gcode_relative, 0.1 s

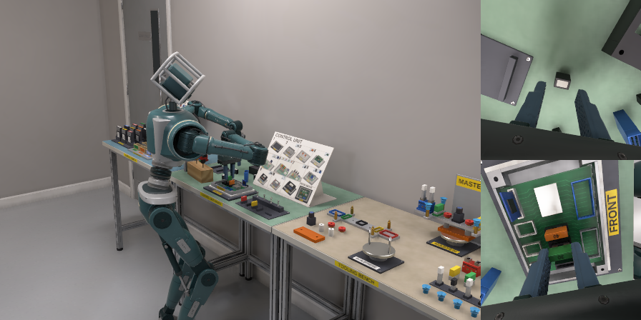R 302 -8 73, 0 0 -100, -95 -31 0, 28. L 416 239 64, 0 0 -100, 49 -87 0, 39. Base. Camera -421 -2356 880, 30 91 -28, 95 -32 0

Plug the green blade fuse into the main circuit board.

T1 G91 G1 X0.0 Y0.0 Z-3.0 A0.0 B0.0 C0.0 S19.9
